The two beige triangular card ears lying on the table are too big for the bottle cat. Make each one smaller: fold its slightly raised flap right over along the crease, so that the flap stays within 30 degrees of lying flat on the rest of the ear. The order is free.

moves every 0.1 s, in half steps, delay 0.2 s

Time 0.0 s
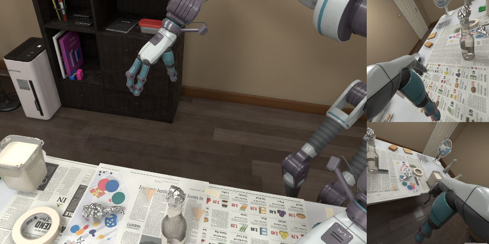C541 R484630444500600500419500442119t521486652i530630654m506630655e543543565 L567647308500600500582500558119t521513652i530370654m506370654e669669348

hold
Ri499500500m500498500
Ri497500500m500476498
Ri494500500m501446482
Ri493500499m502433454
Rm502450448
Rm502477462
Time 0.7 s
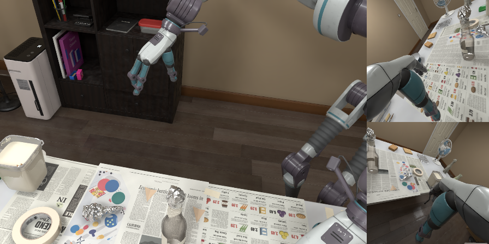C541 R484630444500600500419500442096t521486652i524628653m506577636e543543565 L567647308500600500582500558119t521513652i530370654m506370654e669669348

Rm501494484
Rm501498492
Rm500500494
hold
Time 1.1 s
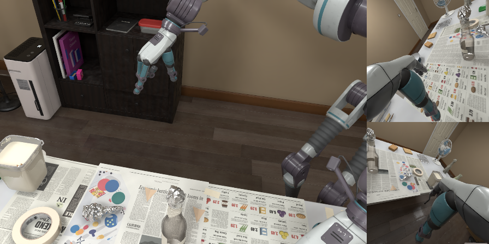C541 R484630444500600500419500442083t521486652i522625654m508554598e543543565 L567648308500600500582500558119t521513652i530370654m506370654e669669348

R499500502
R497500505500502500500
R497500510
R495498513500502500500
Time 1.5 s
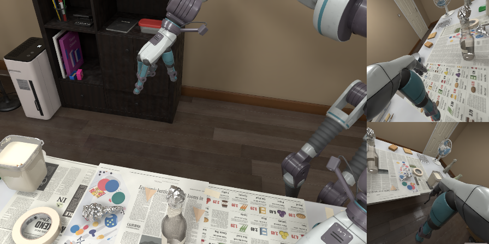C541 R484630445500600500419500442084t521486652i522625654m508555593e543543565 L567648308500600500582500558119t521513652i530370654m506370654e669669348

R493498517500504500500e507496508
R492498518502506501500e507496508
R492498523501506503500e509498512
R490500526499506502500e512500516
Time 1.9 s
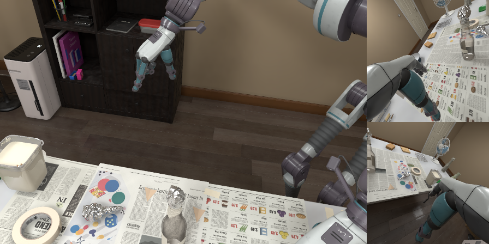C541 R482629448500600501417500444084t521486652i522625654m508555593e544544567 L567647308500600500582500558119t521513652i530370654m506370654e669669348

R488498530500506500500e512502516
R488500533502508501500e512504519
R489500535502508501500e514502520
R489500535500508500500e515506522
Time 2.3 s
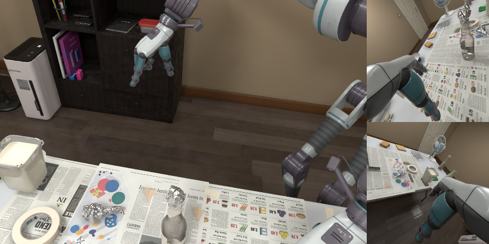C541 R480629455499600501414499449084t521486652i522625654m508555593e547544571 L568648308500600500582500558119t521513652i530370654m506370654e669670348

R490502538500510500500e515508522
R488504541500512500500e517506523
R488504541500510500500e517508523
R490506542500510500500e517512523
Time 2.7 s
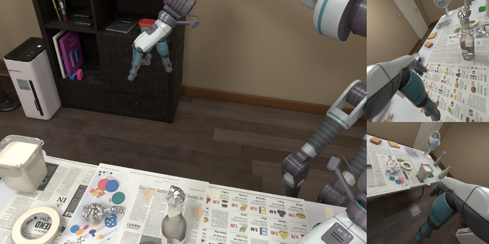C541 R478629462499600500411499454084t521486652i522625654m508555593e550546575 L568647308500600500582500558119t521513652i530370654m506370654e669669348

R491506543500512500500e517516523
R492510542500512500500e519516527
R493512540498512499500e518516524
R495512541498512499500e518518524
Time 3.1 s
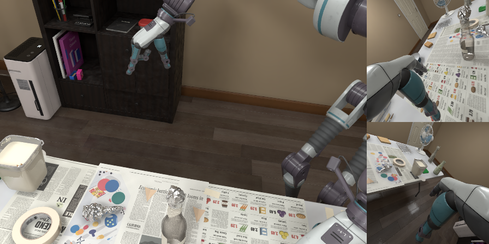C541 R475631473499600499407499463084t521486652i522625654m508555593e555550582 L568648308500600500582500558119t521513652i530370654m506370654e669669348

R496514539498512499500e518520524
R498518536498512499500e514526520
R500522532498510499500e514530520
R500522528497510498500e516526521
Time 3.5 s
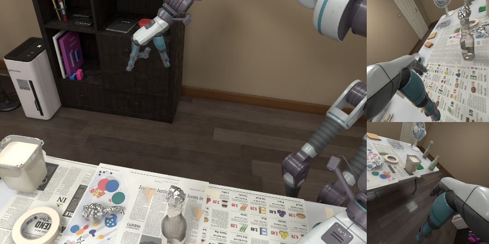C541 R474634481500600498404499471084t521486652i522625654m508555593e558553587 L568648308500600500582500558119t521513652i530370654m506370654e669669348

R501524526498510496500e512528516
R504526521498510496500e510536515
R505528516496510495500e509536512
R507530511496510495500e509536512
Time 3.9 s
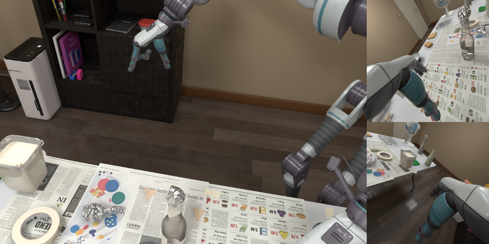C541 R475639487502600494402501479084t521486652i522625654m508555593e562563592 L567647308500600500582500558119t521513652i530370654m506370654e669669348

R509530505495508497500e507538508
R508528498497506498500e505544507
R510532494496506495500e497546501
R511536488496506495500
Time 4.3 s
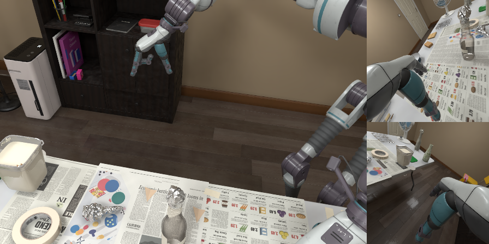C541 R477646488504599490401502485084t521486652i522625654m508555593e563571594 L567647308500600500582500558119t521513652i530370654m506370654e669669348

R508530482495504497500e496546495 Le500500500
R511530476496504495500e492546491
R511526472496504495500e492544491
R513526466e487542486
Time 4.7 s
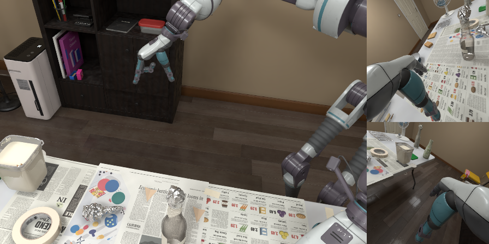C541 R479653485507599487401506489084t521486652i522625654m508555593e562581593 L567648308500600500582500558119t521513652i530370654m506370654e669669348

R513528461497500498500e485538482
R513522457497500498500e485536482
R514522455496500495500e482534478
R514520451e478530474
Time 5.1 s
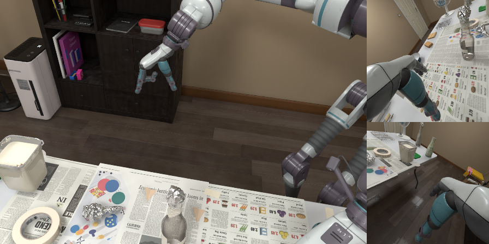C541 R482659476509598484401508490084t521486652i522625654m508555593e559590589 L567648308500600500582500558119t521513652i530370654m506370654e669669348

R513516448498498499500e478528474
R513512448498496499500e477526471
R514510446498496499500e477524471
R514508446497496501500e477520468
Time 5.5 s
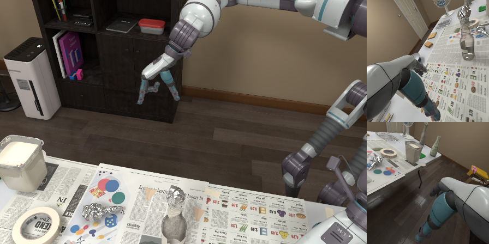C541 R485662467511598482401509489084t521486652i522625654m508555593e555595585 L567648308500600500582500558119t521513652i530370654m506370654e669669348

R514506446497496501500e477516468
R513502445499496502500e475512467
R513500445501496503500e474512465
R514500446499496502500e474506465
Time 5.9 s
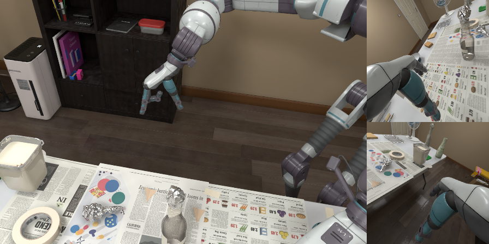C541 R488664455512598481401509486084t521486652i522625654m508555593e550599578 L568647308500600500582500558119t521513652i530370654m506370654e669669348

R515498449499494502500e476502466
R513494452501494503500e476500466
R512494454501496503500e476500466
R511494456502496504500e476498466
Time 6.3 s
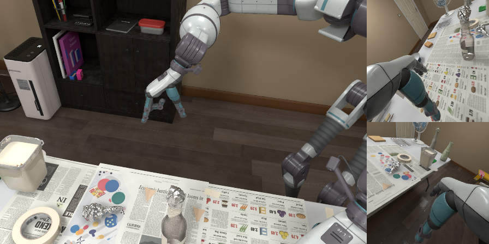C541 R491663443511598482402507482084t521486652i522625654m508555593e544601570 L567647308500600500582500558119t521513652i530370654m506370654e669669348

R512492459502494504500e478496467
R511492460502494504500e480492470
R512492463501496503500e482492471
R510490466500496504500e484492472
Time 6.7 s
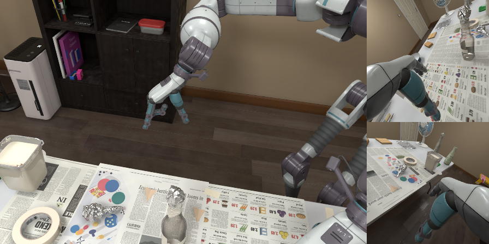C541 R493662434509598484403505478084t521486652i522625654m508555593e539600563 L567648308500600500582500558119t521513652i530370654m506370654e669669348

R508492470502496505500e484492475
R507492472502496504500e484490475
R506492473502496504500e485488478
R507492476e487488479
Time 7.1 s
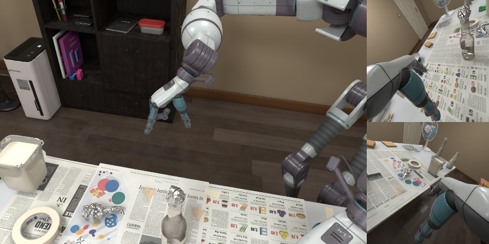C541 R495660426506599486403502475084t521486652i522625654m508555593e535598555 L567648308500600500582500558119t521513652i530370654m506370654e669669348

R506492481501498503500e489490482
R504492484502498504500e490488485
R504494484502498504500e491492483
R503492486501498503500e494494487
